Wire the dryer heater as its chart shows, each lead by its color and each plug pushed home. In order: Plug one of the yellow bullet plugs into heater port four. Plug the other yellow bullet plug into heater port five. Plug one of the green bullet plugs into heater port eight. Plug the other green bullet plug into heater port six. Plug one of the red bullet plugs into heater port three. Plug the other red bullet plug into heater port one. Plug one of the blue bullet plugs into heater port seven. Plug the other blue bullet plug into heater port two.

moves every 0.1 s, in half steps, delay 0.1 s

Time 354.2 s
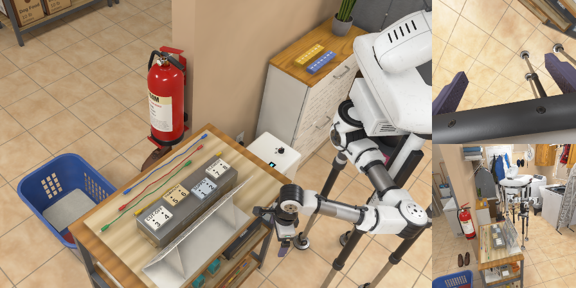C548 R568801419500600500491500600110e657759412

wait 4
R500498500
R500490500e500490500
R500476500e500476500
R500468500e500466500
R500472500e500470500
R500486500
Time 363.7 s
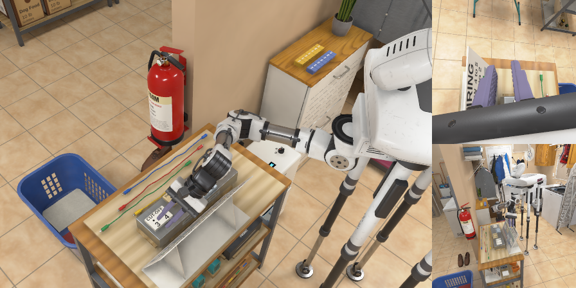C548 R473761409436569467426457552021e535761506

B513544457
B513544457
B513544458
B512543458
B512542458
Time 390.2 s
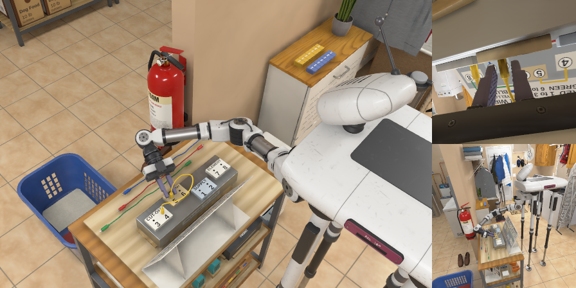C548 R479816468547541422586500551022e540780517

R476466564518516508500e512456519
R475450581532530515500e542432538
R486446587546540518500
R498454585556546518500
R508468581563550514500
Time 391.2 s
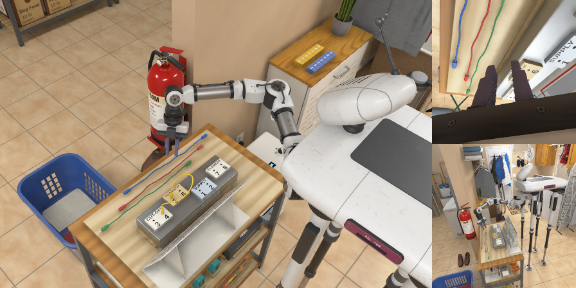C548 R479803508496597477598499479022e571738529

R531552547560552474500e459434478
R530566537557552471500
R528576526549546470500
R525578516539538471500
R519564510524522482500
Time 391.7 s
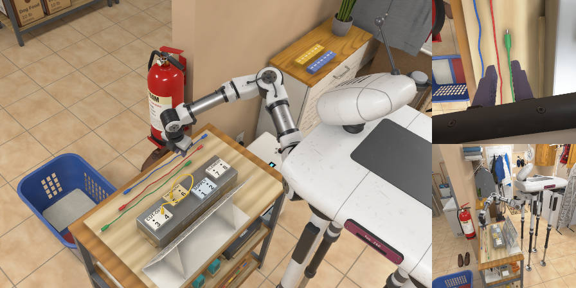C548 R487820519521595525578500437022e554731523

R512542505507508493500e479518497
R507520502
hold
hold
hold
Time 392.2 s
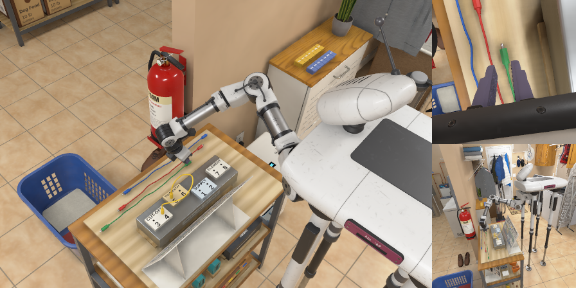C548 R489827520528591530573500432022e551733523

hold
hold
hold
R503510503
R507518505
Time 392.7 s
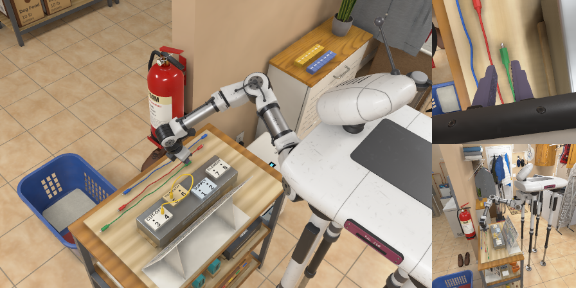C548 R489827520527592529574500432022e551734523

R511526509
R511532509
R511530509
R509524508
R505516506
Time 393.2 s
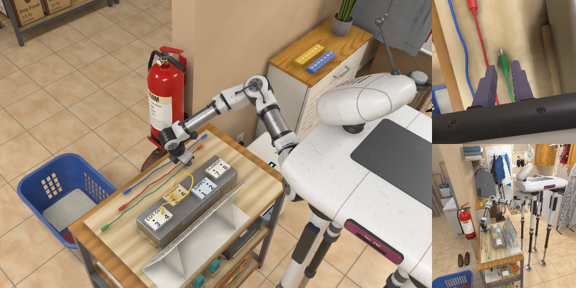C548 R492835522528592529574500432022e552738525

R501510504501500501478
hold
hold
hold
hold
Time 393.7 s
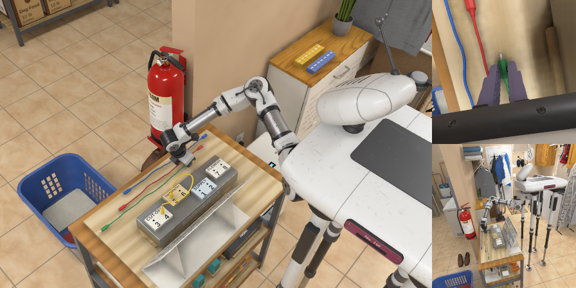C548 R493837523527592530574500432012e553739525

hold
R500496500e495492497
R500480503
R501458510500496500500
R504434523500482500500
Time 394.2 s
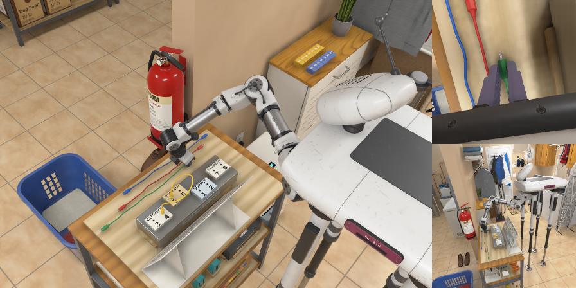C548 R493834523527592530574500433012e554735525

R508418530500464500500e551456503
R512424529500444500500e568466507
R516440524500428500500e584492514
R517454517499422501500e593496511
R519464510493422501500e600506510
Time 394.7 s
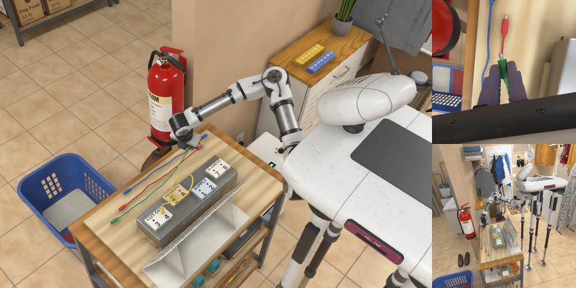C548 R496815530510592539597500475012e574728527

R521470503482424500500e600520508
R520474498470428497500e592526504
R522480494464430492500e564522500
R523484490460432485500
R523488487459436478500
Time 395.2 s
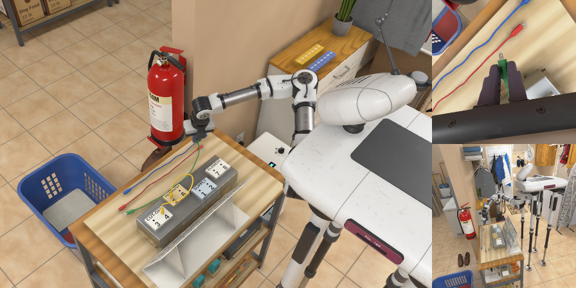C548 R502808530494599516591499542012e594734528

R524490484459438472500
R525494480460440463500e443510508
R528496478462442457500e423496504
R530498476466448450500e409496500
R531502475468454443500e393482490
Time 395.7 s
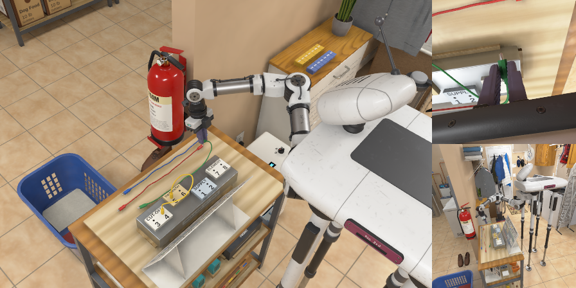C548 R509806525528594482554500584012e579737529

R534508472467470436500e379478481
R536508471469488431500e382492476
R531512475474496437500e399512477
R527514479479498446500e403496466
R525516483486500459500e417486464
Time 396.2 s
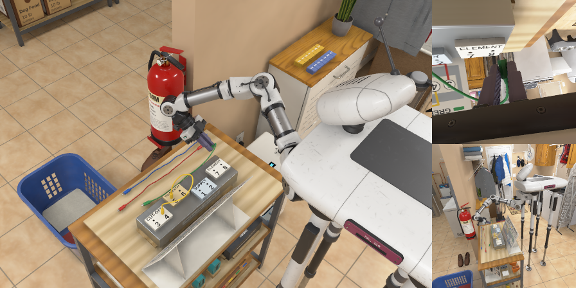C548 R518808518577555467539501592012e549735523

R519514488493500477500e455496479
R513514494e489506496
R509508498499500499500e501504501
hold
hold
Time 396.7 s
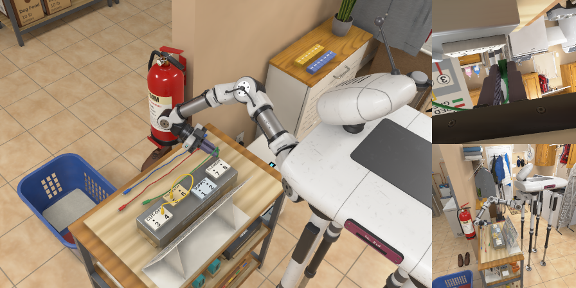C548 R522811515584541464539500592012e544735520

hold
hold
hold
hold
hold
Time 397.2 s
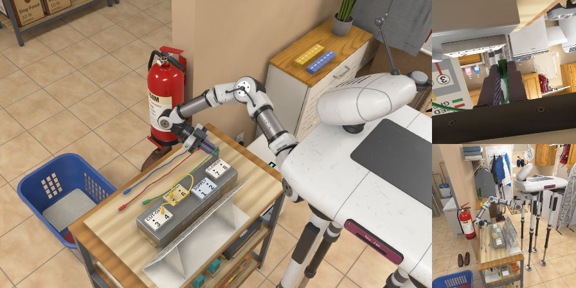C548 R522811515584541465539500592012e544735520

hold
R505500490
R513502481
R519502473500500497500e518500508
R520504472e522510513
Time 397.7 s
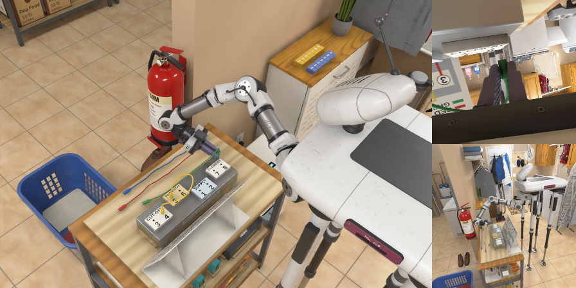C548 R524811513584541465539500592012e546734521

R514508480499500499500e516510510
R506512489499500499500
R502512496
R501512499
R500514500
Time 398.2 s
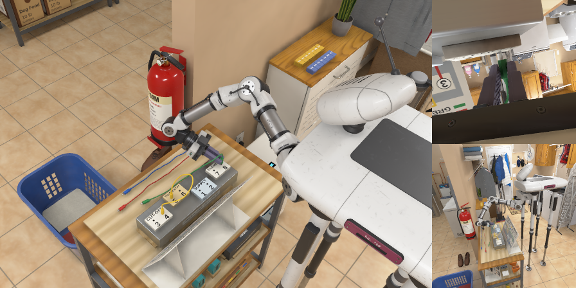C548 R526814509585539465539500592012e547737522

R500520500
R503526500
R503528500
R503522500
hold
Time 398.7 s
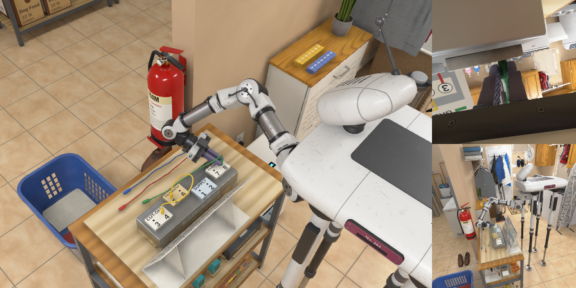C548 R526816509586538464539499592012e546740523

hold
hold
hold
hold
hold
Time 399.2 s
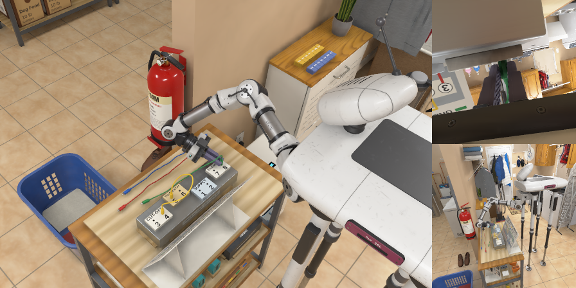C548 R526816509586537464539499592012e546740523

R503512500
R501502499501500504510
hold
R500500500
hold
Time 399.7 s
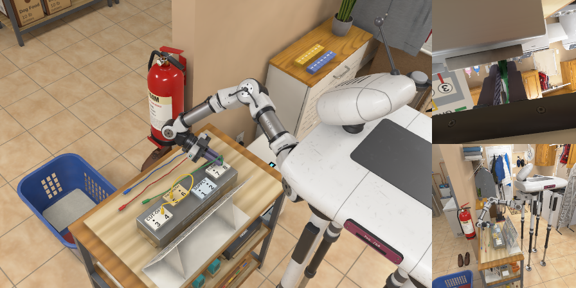C548 R526816509585538465538500592012e547739523

hold
hold
R499500501
R483494507e486498493
R458484513503498503500e471494485
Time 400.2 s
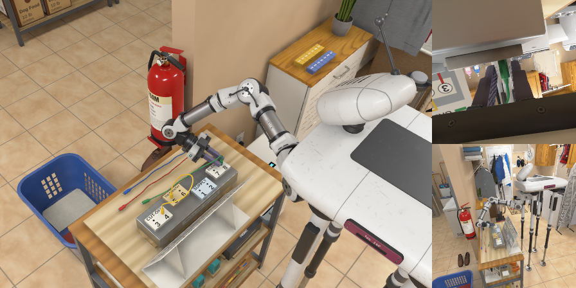C548 R526816509585539465539500592022e546739522

R428464513506488516500e466472477
R406450505509478532500e465450469
R396448488513470545500e472434466
R395456472514464552500e484432466
R395468459511462557500
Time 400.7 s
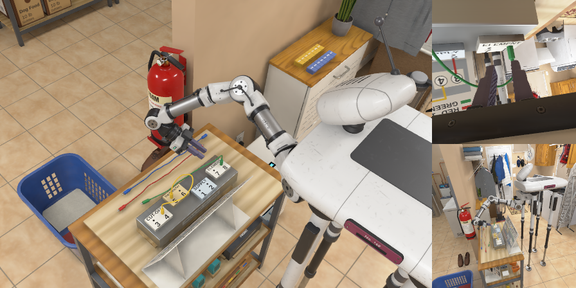C548 R503805509576563484521500598022e538726514

R397480450505460560500e506470492
R400494444499460559500e515504511
R403508442495462561500e519524521
R409522439490462562500e524544530
R416534438486460563500e526554533
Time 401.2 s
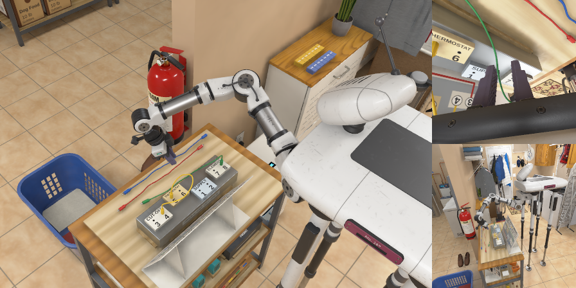C548 R475803494532595506483500598022e541727516

R426550437479460561500e530562534
R437566441475460559500e537572536
R455580452474464552500e542586535
R471582461476470542500
R486568475484482525500
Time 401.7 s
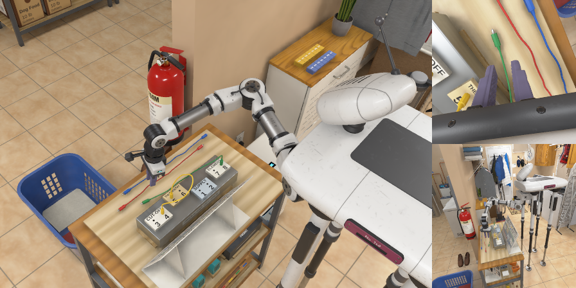C548 R458819479481598489448500585022e549747525

R495548488
R499526496
R501510499499500501500
hold
hold
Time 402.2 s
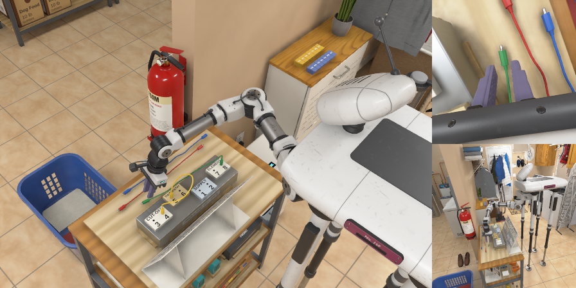C548 R456827477475595482443500582022e551753526

hold
hold
R500502500
hold
R499506499
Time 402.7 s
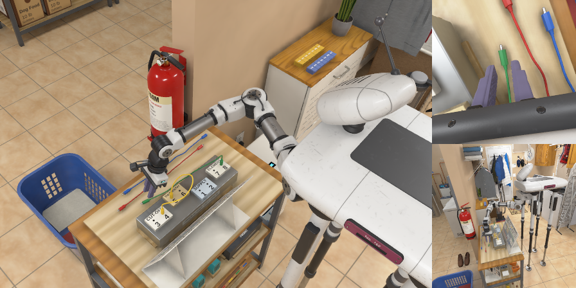C548 R456827477475595482443500582022e551753526

R497514497
R496524496500502500500
R493532493e488512495
R493534493501502499500e483508493
R493530495
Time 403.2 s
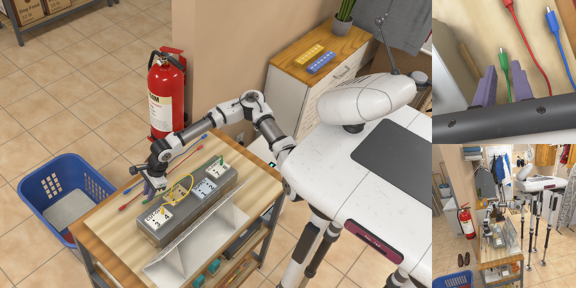C548 R455833475475595483444500583022e548756525

R493522495
R496516498
R499508499500500500478
hold
hold
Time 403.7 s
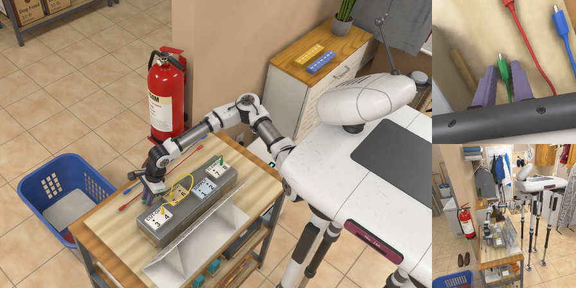C548 R454837475475595483444500583022e546758524

R500502500
hold
hold
R501492499
R501472499
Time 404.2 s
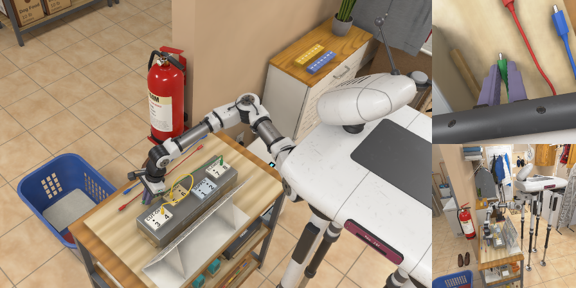C548 R454837475475595483444500583012e546758524

R501438501501504499500
R505402503506510492500e497430497
R511380506510520481500e481404485
R518378505515534468500e465398469
R526390509517546456500e452406457
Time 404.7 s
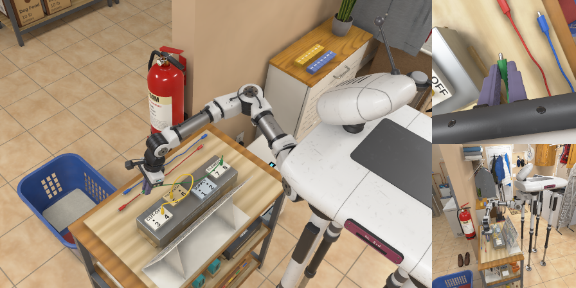C548 R456815476483598491454500589012e544739521

R533408513516552446500e445424450
R539428514512556441500e446448451
R543450513507558438500e450476459
R544468514500560436500e455502470
R546484513493560437500e464526484
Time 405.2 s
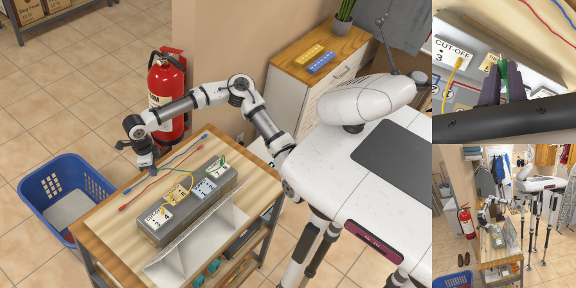C548 R466794479532595498505501600012e531728510

R546498510485560438500e476544497
R545512506478560442500e492558512
R544524501471560446500e508568525
R544538499466558450500
R539548495463556455500
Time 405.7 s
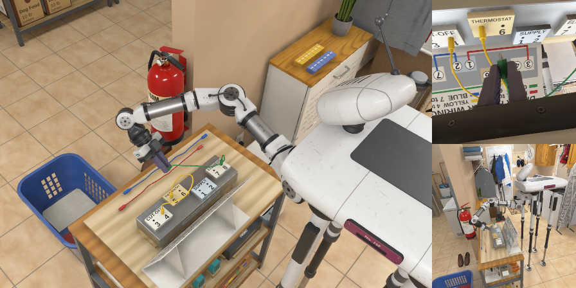C548 R479797480563562453560501580012e531744514

R533554489463550464500
R526552485470538475500
R518544484485520486500e525540513
R509528489
R503514495
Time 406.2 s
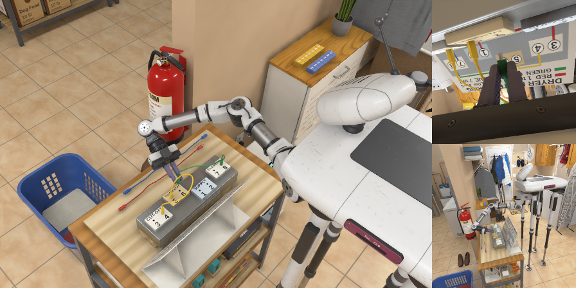C548 R486810477553531421583499556012e539760520

R501504499
hold
hold
hold
hold
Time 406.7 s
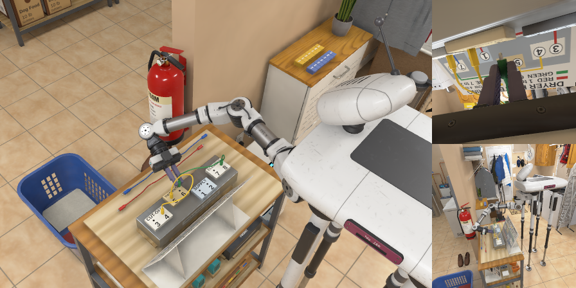C548 R486811477553532421583499556012e539760520

hold
hold
hold
hold
R502506496497502500500
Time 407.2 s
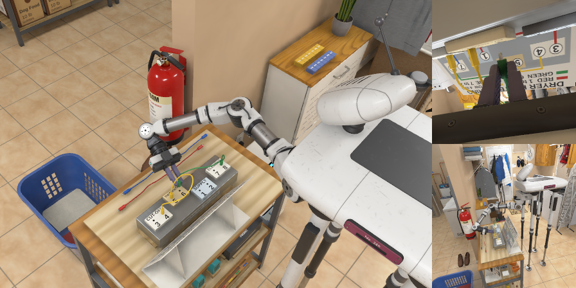C548 R486811477553532421583499556012e539760520

R505512490
R503514492499500499500
R502512496
R500512500499500499500
R500512500
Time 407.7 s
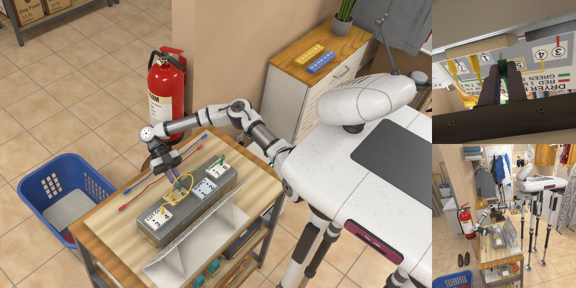C548 R487814475553530421583500555012e539763520

R500516500
R501520499
R501524499
R501530499
hold
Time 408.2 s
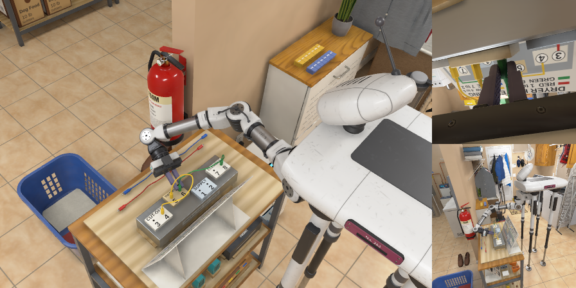C548 R487817475553529420583500555012e538766519

R503522497
hold
hold
hold
hold
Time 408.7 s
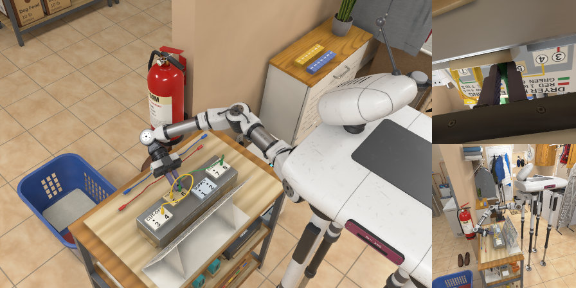C548 R487817475553528420583500555012e538766519

hold
hold
R501512499
R501502499504500502510e500486503
R501500499
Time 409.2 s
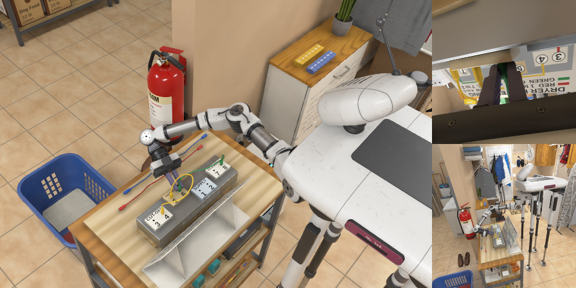C548 R487817475553529420583500555012e539765520

hold
hold
hold
hold
R497500503
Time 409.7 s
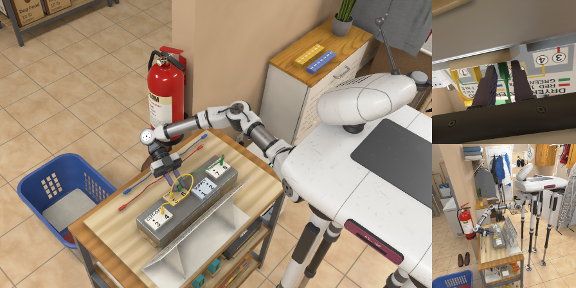C548 R487817475553530420583500555022e539764520

R488492516
R475484532504500502500
R455466543519500513500
R439452546537496526500e471426488
R434452531547480536500e458406473
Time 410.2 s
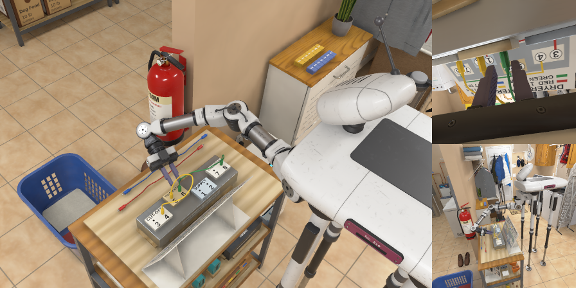C548 R479811483550541424583500555022e534756517

R437462513550464541500e451408463
R439472500547454544500e461422462
R441480496542448548500e472428466
R442488492535446552500e487434474
R444494488529444554500e500444484
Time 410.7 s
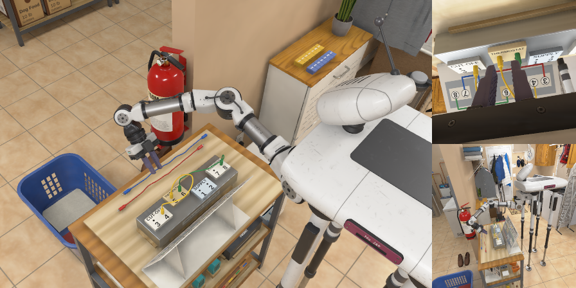C548 R462802485544585470555501583022e525735508

R446502484524442554500e513458497
R449508481516442555500e522468507
R450514480509440556500e533484519
R453520480502438554500e541504531
R457528479494438553500e543526540
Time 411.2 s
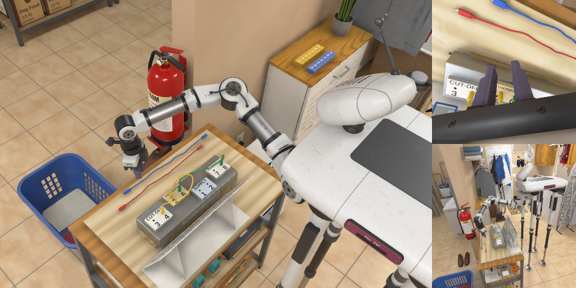C548 R448804481502600500500500600022e531728511

R462538478488436550500e545548545
R466548477484434546500e540576545
R469556477481434538500e530598537
R477568477486436523500e503598516
R486574478494444508500
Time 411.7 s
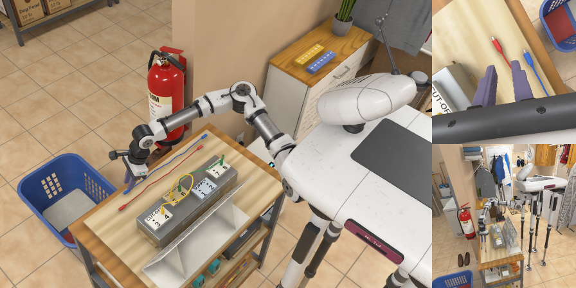C548 R438816474469592477441500581022e538748520

R490562482499466501500
R495542488
R499522496
hold
hold
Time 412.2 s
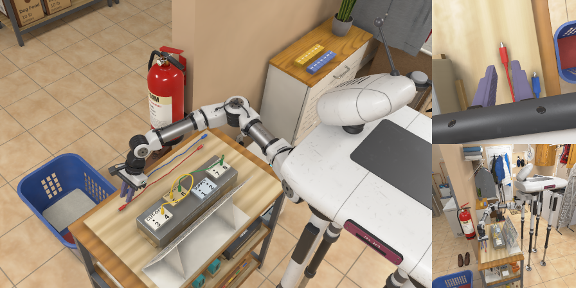C548 R436828471473591469425500567022e535757518

hold
hold
hold
hold
R496508496
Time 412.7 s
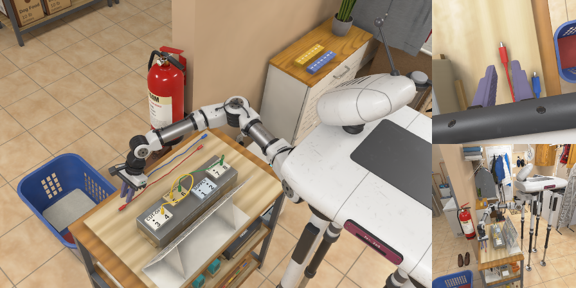C548 R436828471473591470426500567022e535757518

R492516491
R489526488
R489530488501502501500e486510491
R492530488e486510491
R493524493e492508494
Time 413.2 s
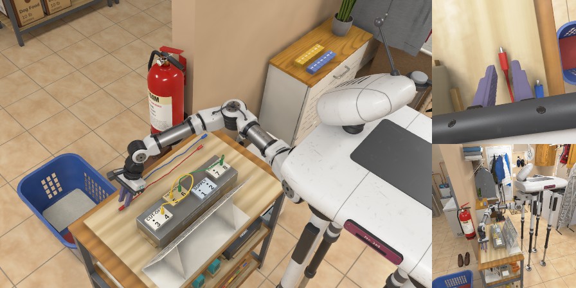C548 R434834468473591470426500567022e532760516

R496518496
R497508497500500500478
R497504497
hold
R500500500
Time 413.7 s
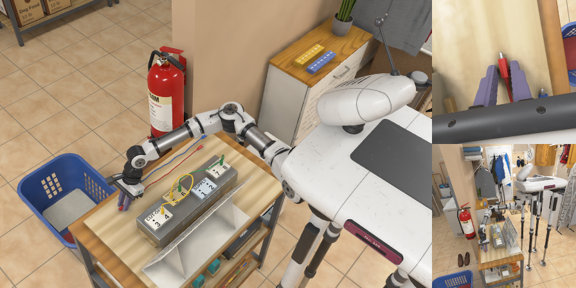C548 R433837467473591470426500567012e531761515

R500496500
R503478500
R504456499503506497500
R513432497512526484500
R523420493523546469500e465390469
